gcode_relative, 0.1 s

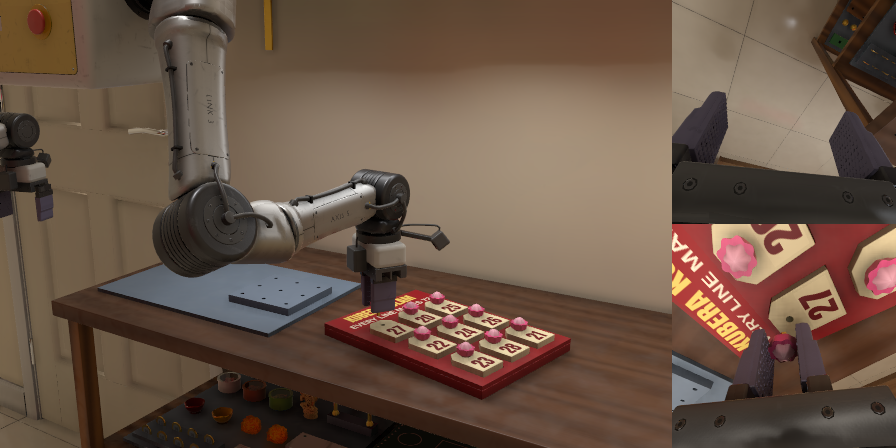R 207 -434 70, 1 0 -100, -60 -80 -1, 23. L 180 399 118, 0 0 -100, 22 -98 0, 94. Camera -797 -981 499, 82 51 -26, 53 -85 -1

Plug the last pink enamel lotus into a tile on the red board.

T1 G91 G1 X0.1 Y-1.1 Z-0.8 A0.0 B0.0 C0.0 S13.4
